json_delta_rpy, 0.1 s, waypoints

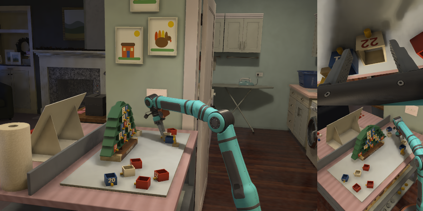R 691 -356 62, -34 -6 -94, 16 -99 0, 65. Base. Camera 71 1576 638, 31 -93 -19, -95 -32 2

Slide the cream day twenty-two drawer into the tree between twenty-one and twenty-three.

{"arm": {"position": {"x": -5.7, "y": -1.9, "z": -16.0}, "rotation": {"roll": -0.2, "pitch": 0.3, "yaw": 0.3}, "grip": 0.55}, "base": {"forward": -0.1, "left": 0.2, "turn_left": 0.0}}
